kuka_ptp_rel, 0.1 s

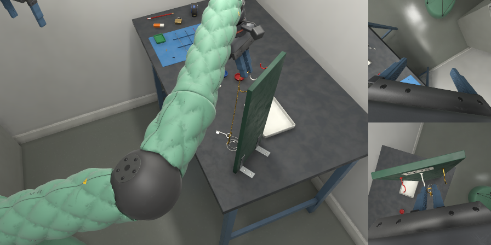R joints -39 124 42 77 94 -101 -70, 791 -698 456, -7 -38 -92, -98 20 0, 15. L joints 127 25 -93 99 -55 97 -104, 641 -36 551, 0 0 -100, 0 100 0, 110. Torso joints 680. Camera 162 -852 1063, 51 31 -80, 46 -89 -5

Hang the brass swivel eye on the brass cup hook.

R: PTP_REL {A1 1.01, A2 -0.91, A3 -0.31, A4 1.66, A5 -0.26, A6 -0.44, A7 0.70}
R: GRIP(7.6)
